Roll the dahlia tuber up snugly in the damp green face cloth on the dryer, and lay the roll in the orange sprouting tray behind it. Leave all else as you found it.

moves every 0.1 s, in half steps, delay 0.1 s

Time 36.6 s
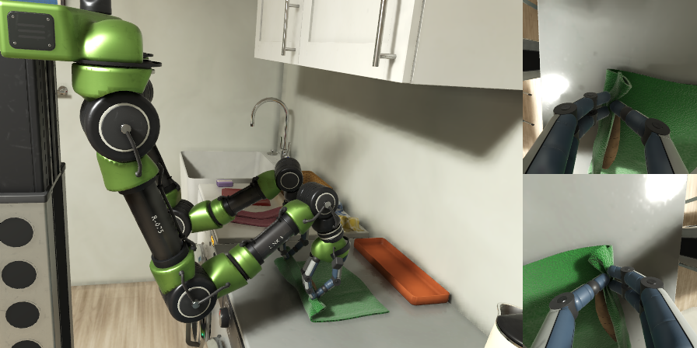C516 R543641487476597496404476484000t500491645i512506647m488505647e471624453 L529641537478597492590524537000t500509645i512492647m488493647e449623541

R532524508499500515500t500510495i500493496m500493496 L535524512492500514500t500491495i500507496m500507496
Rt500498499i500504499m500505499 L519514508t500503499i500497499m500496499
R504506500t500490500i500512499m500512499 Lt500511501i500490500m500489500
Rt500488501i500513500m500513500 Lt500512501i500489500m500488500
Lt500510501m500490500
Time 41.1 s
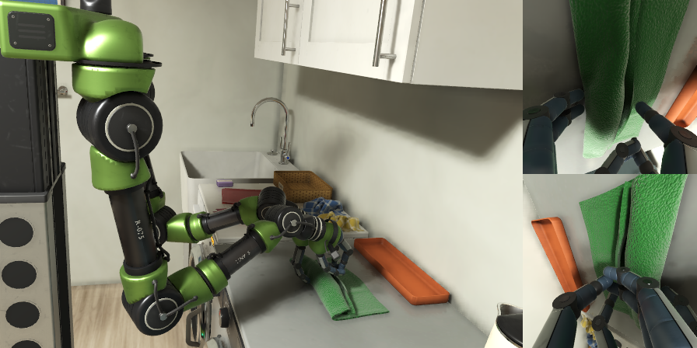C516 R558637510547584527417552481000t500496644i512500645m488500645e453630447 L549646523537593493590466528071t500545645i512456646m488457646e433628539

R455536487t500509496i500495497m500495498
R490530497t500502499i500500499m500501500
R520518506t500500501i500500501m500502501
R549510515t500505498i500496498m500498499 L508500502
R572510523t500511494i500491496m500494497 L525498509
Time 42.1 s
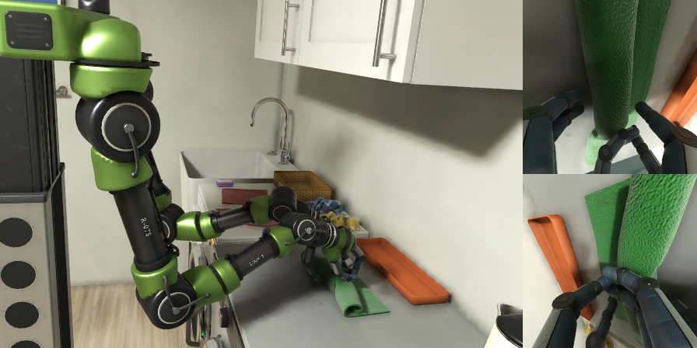C516 R572642515546584528417552481000t500495644i512499645m488497643e459628450 L558646525537593493590466528071t500545645i512456647m488457646e439626539

R553486515 L534498509
R512460502i500492496 L521496507
R464446487
R427454479 L502496501
R413476476
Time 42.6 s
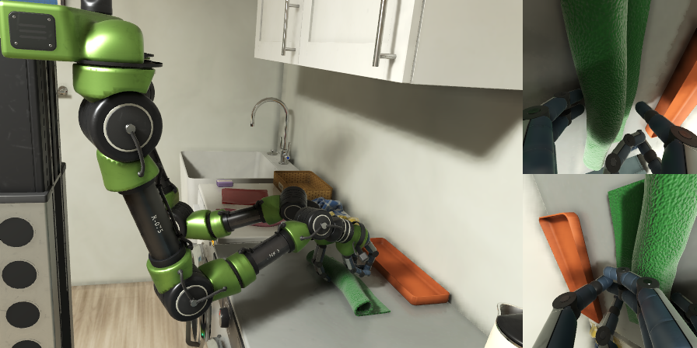C516 R577638516546584527417552480000t500496644i512500645m488500644e467626454 L564646527537593493590466528071t500545645i512456646m488457646e445624539

R427494479
R455502487t500509496i500495497m500496498
Rt500502499i500501500m500501500
Rt500499500i500503500m500504501
Ri500502500
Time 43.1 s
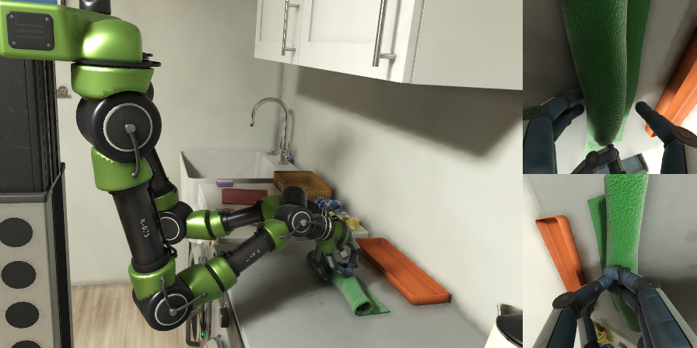C516 R566637513547584528417552480000t500495644i512501645m488501645e457629449 L564646527537593493590466528071t500545645i512456647m488457646e445624539

hold
hold
R500512500
R502524501 L498498499498500499500
R503530499
R504528500501500498500i500499500
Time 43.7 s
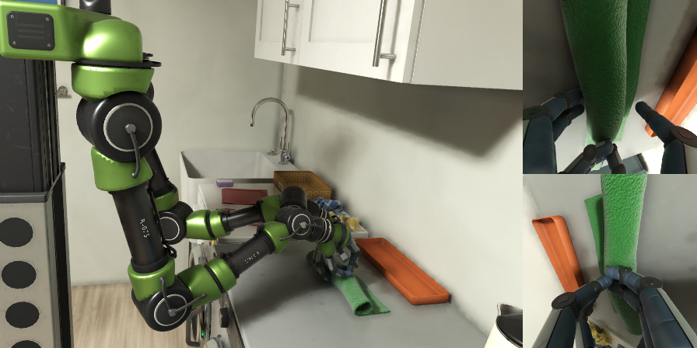C516 R566639513546584527417552480000t500495644i512502645m488502645e457629449 L564646527537593493590466528071t500545645i512456647m488457646e445624539

R516520504t500505498i500495499m500498499 L500498500
R528514511t500511495i500491497m500494498 L504498502
R550512517t500512494i500491497m500494498 L515500506
R567512522t500512494i500492496 L529500509
R580510525t500512494 L539500512
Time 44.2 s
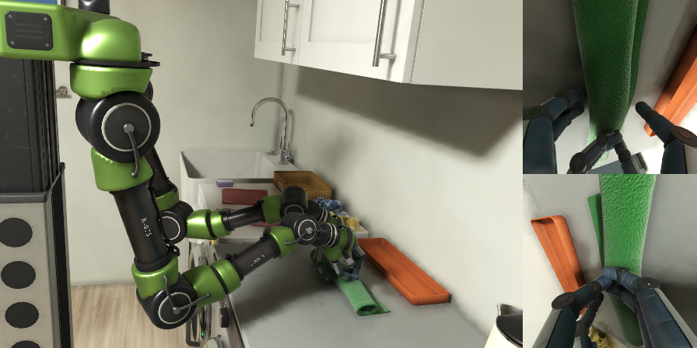C516 R572641514547584528418553481000t500495644i512499645m488498643e459628450 L565646527537592492590466529071t500545645i512456647m488457646e446624539

R584510525 L544498515
R581510523 L543498514
R573510521m500496498 L539498512
R553488515 L532498508
R529464509 L523496508
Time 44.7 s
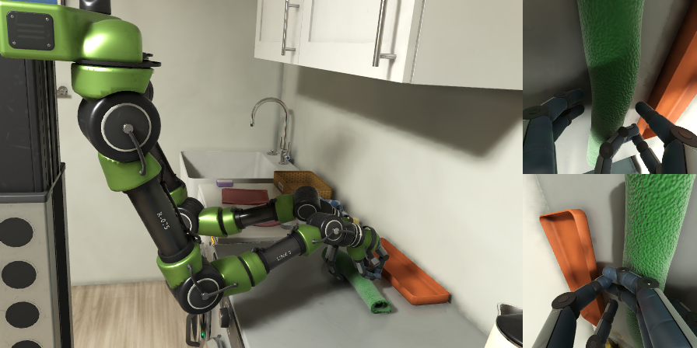C516 R588642519547584528417552481000t500495644i512499645m488498644e473623457 L574646529537593492590466529071t500545645i512456646m488457646e453621539

R492452498t500512494 L513496505
R458458489i500492496
R432486482
R425516478
R443532483
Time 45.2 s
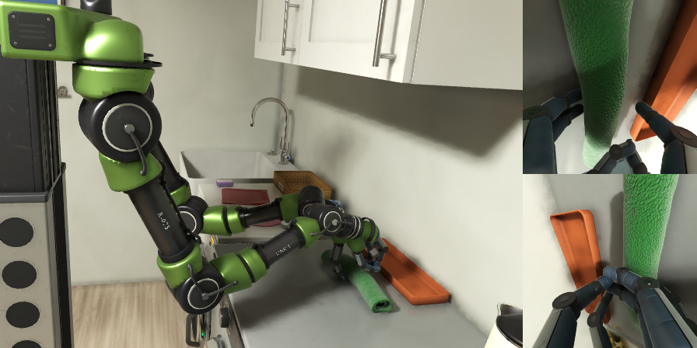C516 R583637518547584528417553481000t500496644i512500645m488500644e472623457 L576646530537592492590466529072t500545645i512456647m488456646e456619539

R470532493t500509496i500495497m500496498
R500522500t500508497i500495498m500497499
R523514508t500512494i500492496m500494497 L502500501
R543508514t500512494 L507500504
R560508519 L517500507
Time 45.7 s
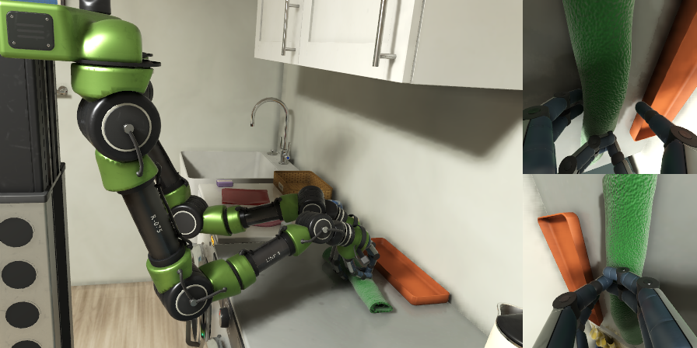C516 R580641517547584528418553481000t500495644i512499645m488499644e467625454 L576646530537592492590466529072t500545645i512456647m488456646e456619539

R570510522 L528500511
R576512523 L535500512
R573512521 L537498511
R565512519 L534498509
R544510512 L528498508
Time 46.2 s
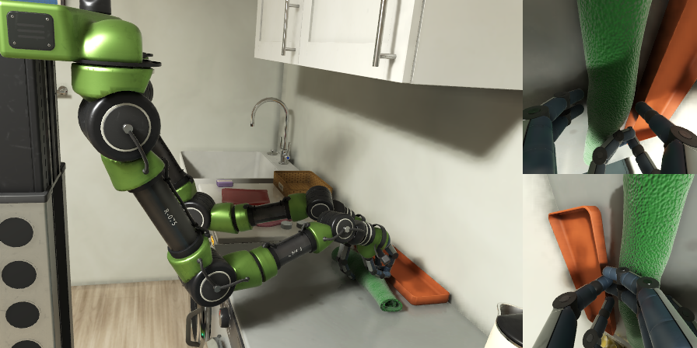C516 R595642521547584528417553481000t500496644i512499645m488498644e478620460 L583646532537593492590466529072t500545645i512456647m488456646e461617539

L518498505
R508502502 L510498503
hold
hold
Lt500496500i500504500m500504500
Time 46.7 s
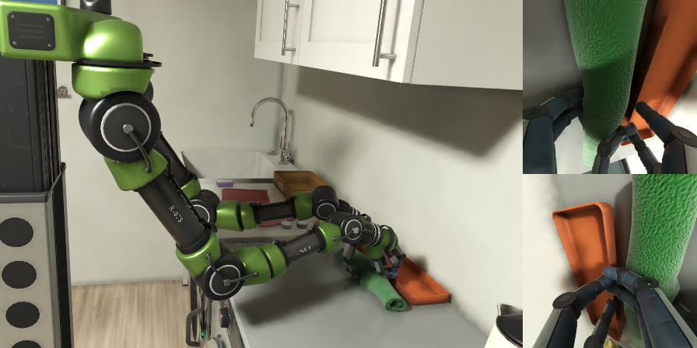C516 R599643522547584528417553480000t500496644i512499645m488499644e483617462 L586646533537592492590466529072t500545645i512456646m488456646e464614540

Lt500495500i500505500m500505500
Lt500495500i500505500m500505500
Lt500495500i500505500m500505500
Lt500495500i500505500m500505500
Lt500495500i500505500m500505500
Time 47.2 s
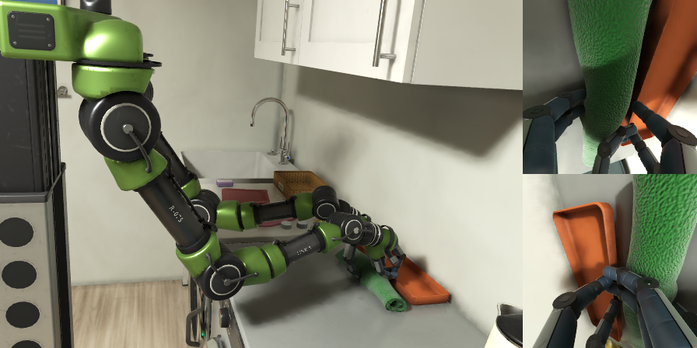C516 R599643522547584528417553481000t500496644i512499645m488499644e483617462 L586646533537592492590466529062t500539645i512461647m488459646e464614540

Lt500495500i500505500m500505500
Lt500495500i500505500m500505500
Lt500495500i500505500m500505500
Lt500495500i500505500m500501500
Lt500495500i500505500
Lt500495500i500505500
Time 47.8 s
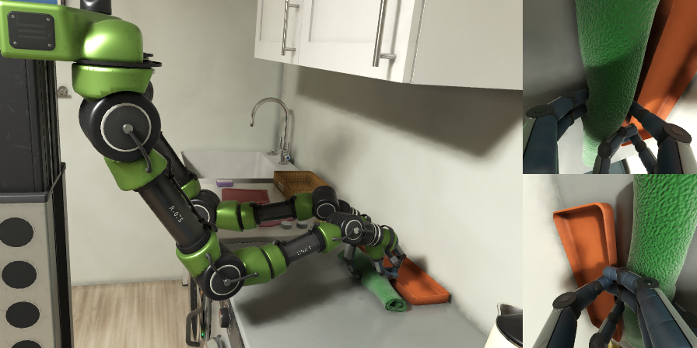C516 R599643522547584528417553480000t500496644i512499645m488499644e483617462 L586646533537593492590466528052t500532646i512464647m488460647e464614540

Lt500494500m500501500
Li500502500m500501500
Lt500494499i500501499m500501500
L498498499t500493498i500506499m500505500
Lt500488496i500512498m500510499
Lt500484494i500516497m500514498
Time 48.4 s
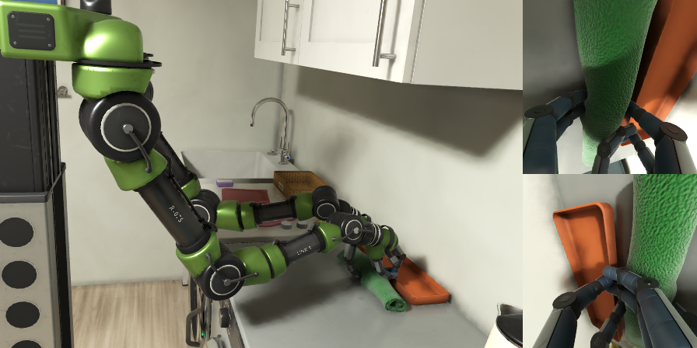C516 R599643522547584528417553480000t500496644i512499645m488499644e483617462 L586646533537592492590466529049t500528646i512463647m488459647e464614540

hold
hold
Lt500486496
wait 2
R503470495t500508496i500496498m500499499
R505438487t500491500i500513501m500515502 L497492501
R499412472t500475502i500528502m500529503 L497466501498498499500
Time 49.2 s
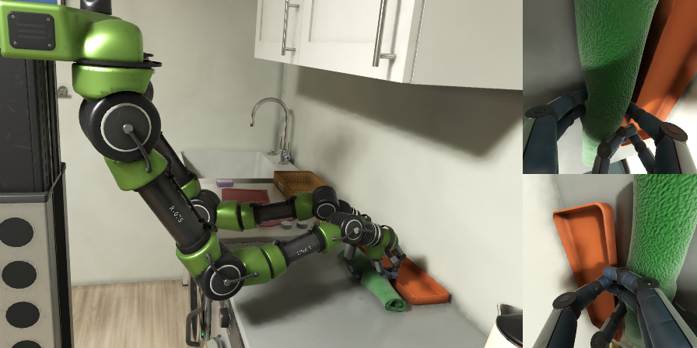C516 R599642522547584528417553480000t500496644i512500645m488499644e483617462 L586646533537592492590466529047t500526645i512464647m488460647e464614540

R486406454t500469503i500534502m500534503 L497436501495496497500
R468410433t500473501i500528501m500527501 L501412503493494496500
R451418417 L503408506492494498500
R444428405499502502500 L515418515492496498500
R443442399498506504500 L527432526494496499500
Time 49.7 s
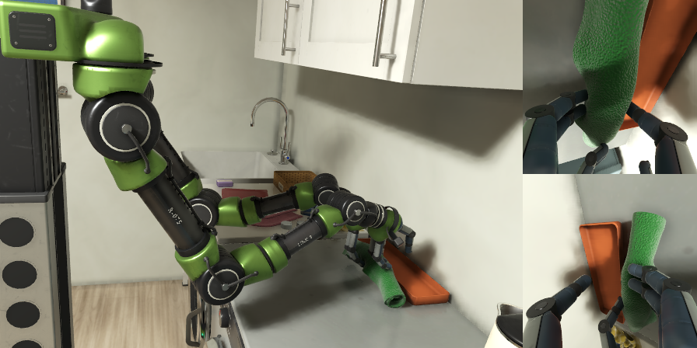C516 R596625512547584528417553481055t500463646i512535647m488535647e482619458 L586635533539592490588466532047t500526645i512464647m488461647e466613540

R446462397497514510500 L543456539
R452480395497522514500 L557474551
R456492392495528518500 L568488559498500499500
R461500395495530518500 L574496565
R471502423497522514500 L577500568
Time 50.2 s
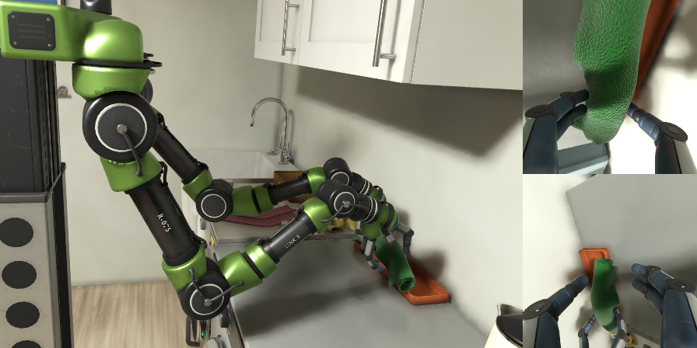C516 R586618491545587522413548488060t500461645i512538647m488538647e476623451 L596626541539591488588467534046t500526645i512464647m488461646e475606543

L573502566
L553500549
hold
R496498498
hold
